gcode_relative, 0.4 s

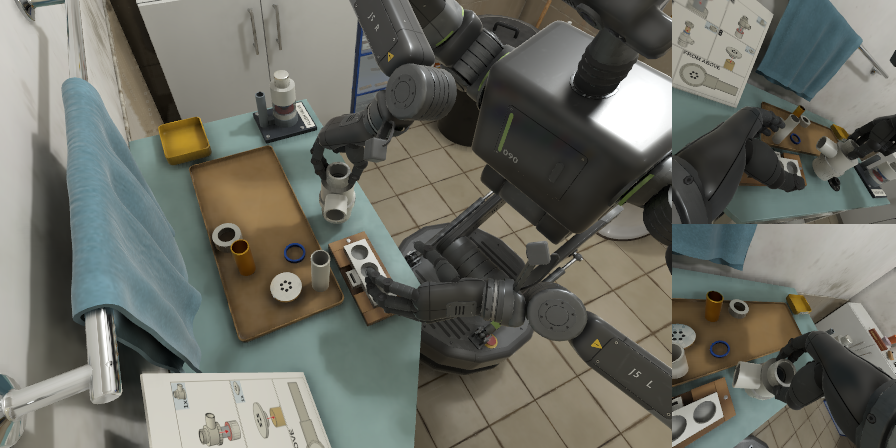R 442 -174 901, 1 1 -100, 48 -87 0, 33, tips 11 22 124, 25 69 125, 6 71 125, -10 43 56, -22 41 51. L 455 14 875, -2 -94 -34, -100 2 0, 85, tips 15 2 124, 21 -97 125, 4 -99 125, -12 -98 122, -28 -98 105. Base. Camera 714 182 1392, -35 -45 -82, -82 57 4

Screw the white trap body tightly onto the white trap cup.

T1 G91 G1 X-0.9 Y-0.2 Z41.5 A0.1 B-0.1 C42.7 S17.6
T2 G91 G1 X0.2 Y-25.5 Z0.8 A-2.3 B-0.1 C-2.0 S82.7
T2 M100 (thumb) 0.0 -0.2 0.8
T2 M100 (index) -0.1 0.4 0.1
T2 M100 (middle) 0.0 2.0 -0.1
